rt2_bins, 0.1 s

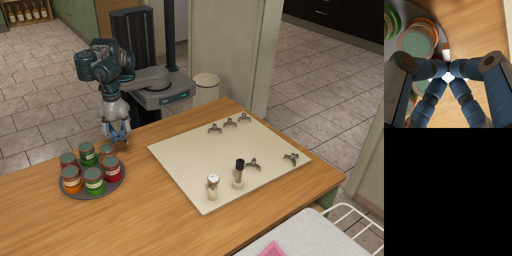R 465 -376 145, 1 1 -100, 92 40 1, 12, tips 0 -15 156, 15 0 156, 0 16 156, -15 0 156. Base. Camera 1382 -676 847, -67 46 -58, 56 83 0

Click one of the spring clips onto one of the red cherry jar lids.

0 122 111 130 128 128 128 255 128 128 128 128 128 128 128 128 128 128 128 128 128 128 128
